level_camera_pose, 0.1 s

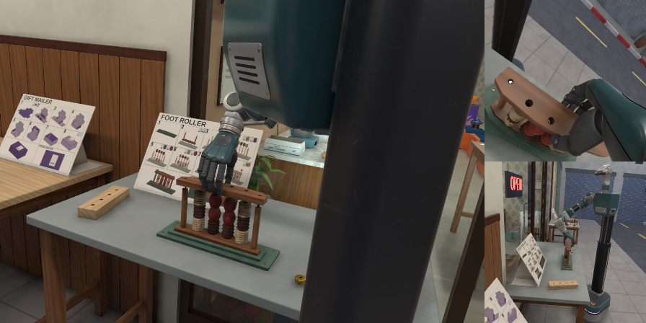R -21 333 889, 2 100 3, -38 3 -92, 45, tips 15 16 124, 21 75 125, 4 76 125, -13 75 122, -27 71 109. Base. Camera 504, 3 28 96, 100 -9 0
R495583472502600503462503408045t500500500i500500500m500500500r500500500l500500500 B500500500

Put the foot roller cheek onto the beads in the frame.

R495586472501600503462503408030t500523496i500487498m500492498r500496499
